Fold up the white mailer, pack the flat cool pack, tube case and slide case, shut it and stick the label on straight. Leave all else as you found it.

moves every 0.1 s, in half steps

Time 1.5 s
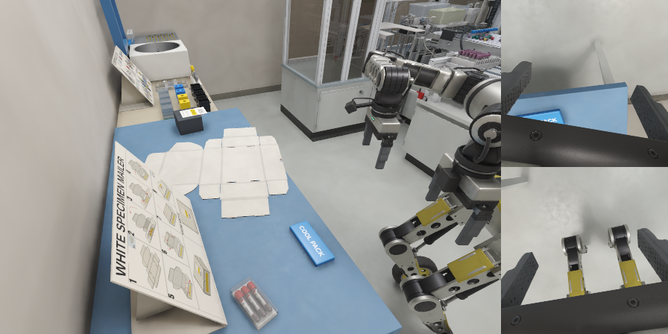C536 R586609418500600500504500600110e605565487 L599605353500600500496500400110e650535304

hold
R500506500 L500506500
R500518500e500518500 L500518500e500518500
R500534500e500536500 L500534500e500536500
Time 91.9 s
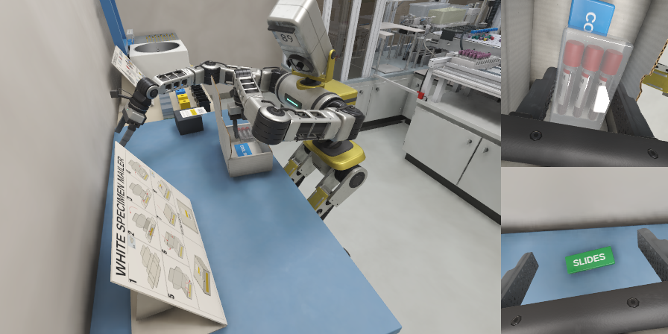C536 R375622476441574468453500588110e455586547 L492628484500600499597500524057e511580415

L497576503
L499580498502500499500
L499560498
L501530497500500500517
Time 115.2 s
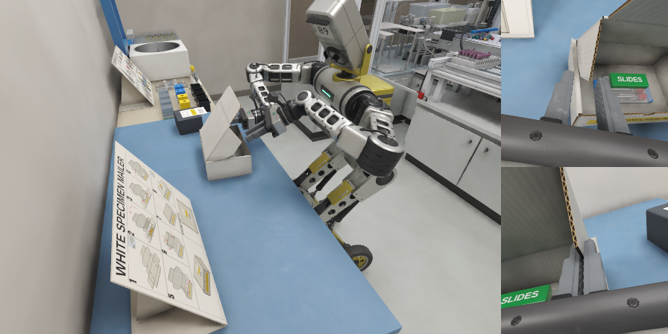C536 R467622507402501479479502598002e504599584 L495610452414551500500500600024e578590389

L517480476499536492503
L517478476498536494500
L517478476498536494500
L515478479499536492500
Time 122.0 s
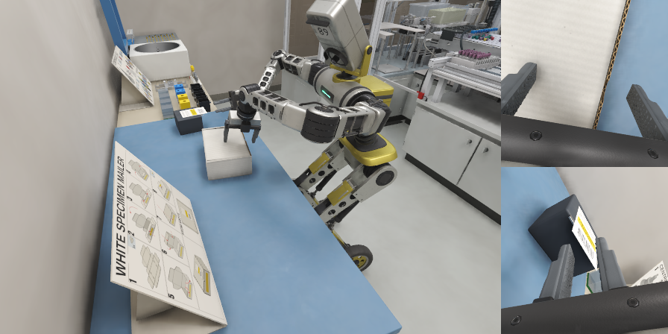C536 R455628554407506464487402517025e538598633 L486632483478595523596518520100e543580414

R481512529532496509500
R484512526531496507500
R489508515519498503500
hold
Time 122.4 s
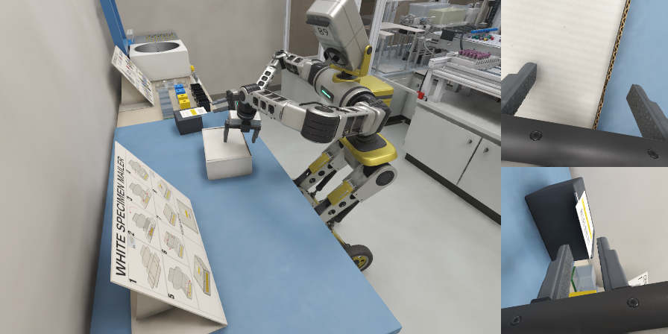C536 R452631559408509463492400497028e540598635 L486632483477595523596518520100e543580414

hold
R500500500500500500500
R495500498 L499500498
R474502489 L497468499
R451504480 L493434498502500499475
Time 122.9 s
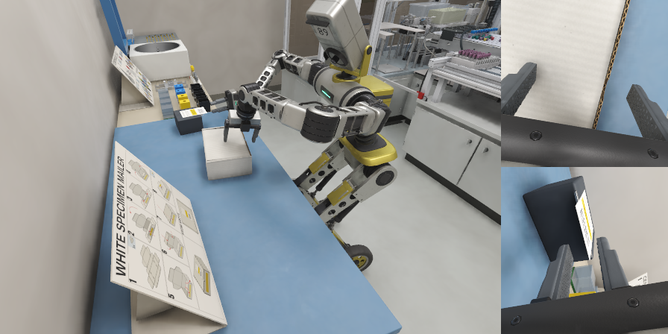C536 R449631559408509463492400496028e538597633 L486630483478595523596517520100e544579414

R451504480 L477440501500500500500
R462502485 L458466502500500500460
R475502491 L448478503500502500475
R490502495500500500472 L445480502500500500467
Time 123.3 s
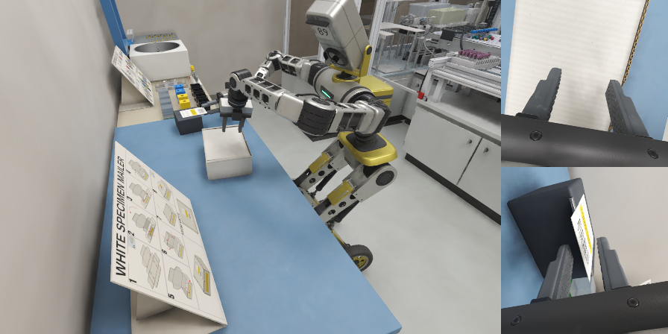C536 R440631555408509463492400497028e531597628 L478620483478595524597517519050e540577419

R497500499 L447480501500500500500
R500496500 L447482501500500500475
R500484500 L447482501
R500470500 L449482503
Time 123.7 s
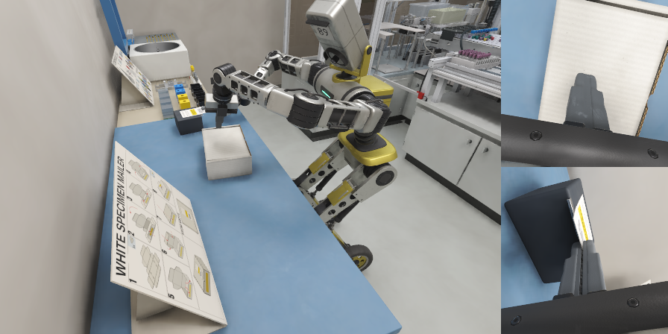C536 R440630555408509463492400497000e531597628 L466616483479595524597516519000e535576428

R504446500 L470488501
R514434499
R542454481500504500500
R568484460500506500500e499486498
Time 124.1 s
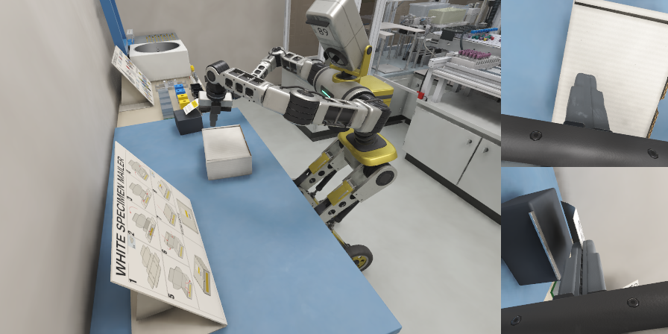C536 R444619553407509463492400497000e534593630 L462614484479595524597517519000e533576432

R580498452500508500500e484486487
R579498450500508500500 L500498500
R573498446500508500500
R566498438501508502500
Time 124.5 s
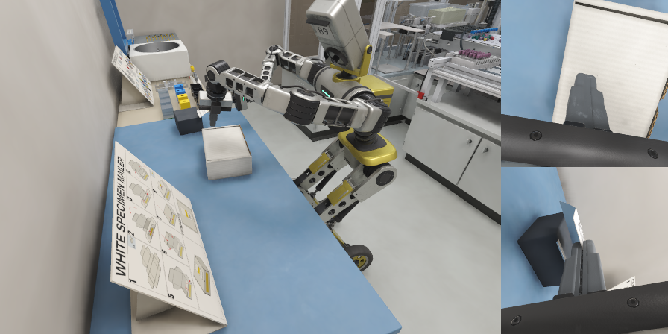C536 R462618542405509469491400497000e529590626 L462614484478595524597517520000e533576432

R553500428500508500500e426490421
R540500420498506501500e422490400
R528502412498506501500e425496390
R522502408500506500500e434502382
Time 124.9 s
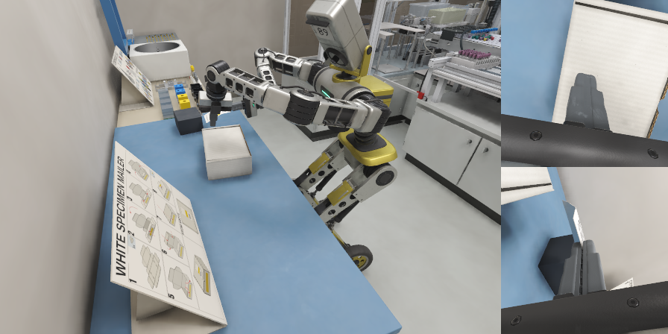C536 R471618525404509474492400498000e512589606 L462614484478595524597517520000e533576432

R521502406500506500500e447508377
R521500406500506500500e461510378
R522502408500504500500e475512381
R522504408500504500500
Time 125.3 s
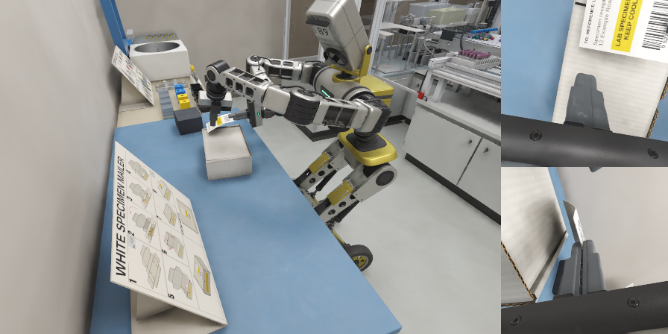C536 R476618504403509478492400498000e503591579 L462614484479595524597517520000e533576432

R523510410500504500500
R521516417
R514512449
hold
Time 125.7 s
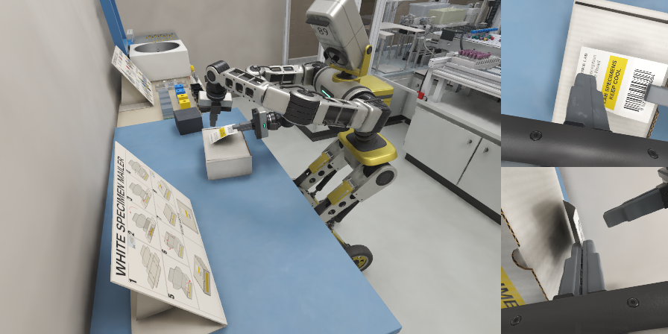C536 R481621487402509481491400498000e503596560 L462614483479595524597517520000e533576432

hold
hold
hold
hold
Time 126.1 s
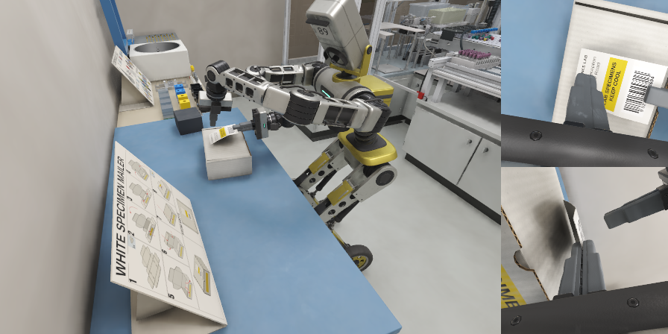C536 R481621487402509480491400498000e503596560 L462614484478595524597517520000e533576432

L497500499
hold
hold
hold
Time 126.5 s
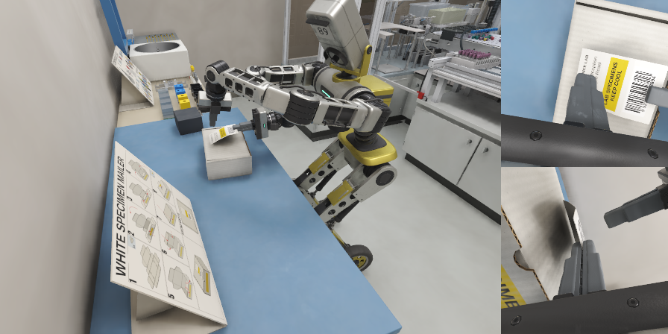C536 R481621487402509480491400498000e503596560 L462614483479595524597517519000e533576432

R499514498501502497500 L497532499
R499526498500504496500 L495562498500502500500
R502530499500502494500e501512491 L495566498
R504526500502500493500 L497554499
